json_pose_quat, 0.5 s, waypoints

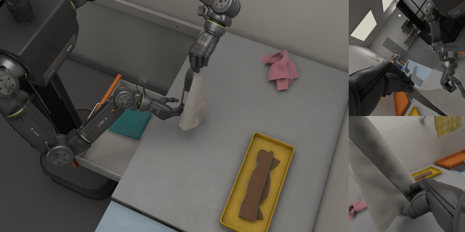R 539 73 1019, 43 77 -47, 87 -49 -1, 15, tips 13 26 104, 20 53 105, 5 52 105, -8 34 56, -18 33 50. L 591 87 1253, 8 -29 -95, 29 92 -26, 0, tips 12 -34 106, 21 -41 105, 5 -42 107, -9 -36 47, -18 -35 43. Base. Camera 806 -534 2172, -20 42 -88, 91 41 -1
{"right": {"position": [0.539, 0.073, 1.019], "rotation": [0.261, -0.742, -0.431, -0.443], "gripper": 0.015, "thumb": [0.013, 0.026, 0.104], "index": [0.020, 0.053, 0.105], "middle": [0.005, 0.052, 0.105], "ring": [-0.008, 0.034, 0.056], "little": [-0.018, 0.033, 0.050]}, "left": {"position": [0.591, 0.087, 1.253], "rotation": [0.060, 0.137, 0.979, -0.141], "gripper": 0.000, "thumb": [0.012, -0.034, 0.106], "index": [0.021, -0.041, 0.105], "middle": [0.005, -0.042, 0.107], "ring": [-0.009, -0.036, 0.047], "little": [-0.018, -0.035, 0.043]}, "base": [0.000, 0.000, 0.000]}

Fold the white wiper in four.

{"right": {"position": [0.539, 0.072, 1.020], "rotation": [0.262, -0.741, -0.431, -0.443], "gripper": 0.001, "thumb": [0.013, 0.031, 0.104], "index": [0.020, 0.045, 0.105], "middle": [0.005, 0.043, 0.105], "ring": [-0.009, 0.033, 0.056], "little": [-0.017, 0.033, 0.050]}, "left": {"rotation": [0.060, 0.138, 0.979, -0.141], "thumb": [0.014, -0.050, 0.101], "index": [0.018, -0.035, 0.103], "middle": [0.004, -0.033, 0.103]}}
